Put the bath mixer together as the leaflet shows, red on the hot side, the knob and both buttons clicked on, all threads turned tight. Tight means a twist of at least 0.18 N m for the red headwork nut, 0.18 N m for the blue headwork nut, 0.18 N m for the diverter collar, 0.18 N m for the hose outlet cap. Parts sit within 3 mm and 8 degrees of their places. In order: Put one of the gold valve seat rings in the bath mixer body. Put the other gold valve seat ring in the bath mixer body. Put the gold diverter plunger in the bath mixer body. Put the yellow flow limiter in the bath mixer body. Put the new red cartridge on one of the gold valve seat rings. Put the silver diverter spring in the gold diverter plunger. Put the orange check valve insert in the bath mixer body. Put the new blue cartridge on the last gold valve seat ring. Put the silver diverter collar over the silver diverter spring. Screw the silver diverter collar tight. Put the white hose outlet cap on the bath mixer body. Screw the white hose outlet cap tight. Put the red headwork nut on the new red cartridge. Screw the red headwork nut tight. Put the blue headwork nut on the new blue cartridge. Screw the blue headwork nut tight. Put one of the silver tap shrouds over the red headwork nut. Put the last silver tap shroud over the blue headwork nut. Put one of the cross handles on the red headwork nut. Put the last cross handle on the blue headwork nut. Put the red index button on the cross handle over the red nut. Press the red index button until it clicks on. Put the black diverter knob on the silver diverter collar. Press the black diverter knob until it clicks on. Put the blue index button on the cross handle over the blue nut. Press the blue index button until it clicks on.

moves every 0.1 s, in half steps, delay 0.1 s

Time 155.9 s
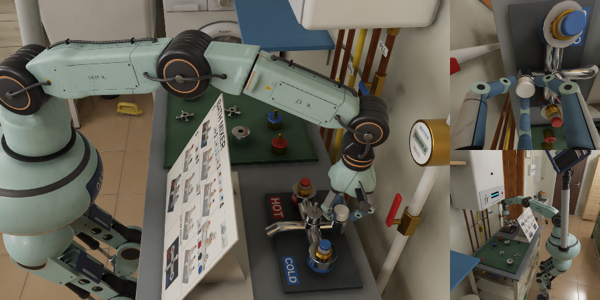C542 R564679404500600500415500553034t500476647i522513646m478513647e482600425

R501498498500556500500t500501499i496498500m501500499
R499500497500582500500t500503498i498499499m503497498
R498500499500604500500t500506497i493496497m508494496
R500500500500616500500t500509497i489494495m512491495
R500500500497620501500t500510497i488494495m513490494
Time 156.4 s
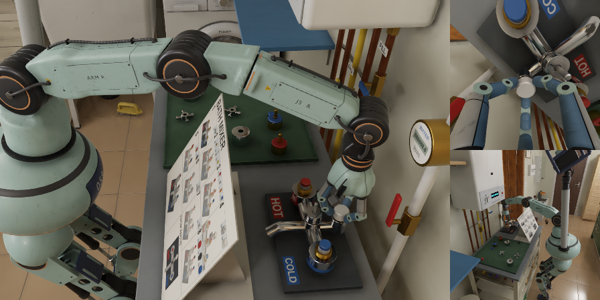C542 R564679403500600500471500596030t500479646i520511646m480513647e482600425

R498500499497618501500
R500500500500618500500i487495494
R500500500500620500500
R500500500500618500500i487496494m511490494
R500500500498618499500
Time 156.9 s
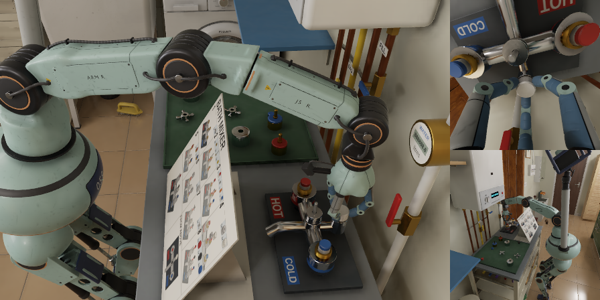C542 R564679404500600500580500560028t500479647i520511646m481513647e482599425

R501500498498618499500
R501500498500620500500
R501500498500618500500
R501500498500618500500i486497495m510490495
R501500498500618500500
